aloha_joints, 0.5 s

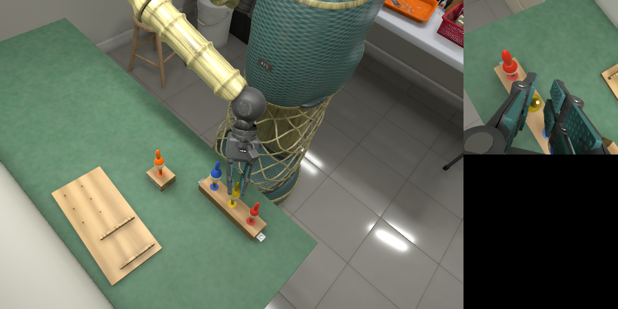R joints 115 11 72 115 -104 -55 71, 621 242 968, 40 34 -85, 65 -76 0, 22. Torso joints 572. Base. Camera 1005 439 1735, -48 -30 -82, -67 73 13
[2.006, 0.196, 1.256, 2.003, -1.815, -0.954, 1.244, 0.19, 0.572, 0.000, 0.000, 0.000]

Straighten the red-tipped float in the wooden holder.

[2.013, 0.198, 1.260, 2.003, -1.803, -0.951, 1.239, 0.19, 0.571, 0.000, 0.000, 0.000]
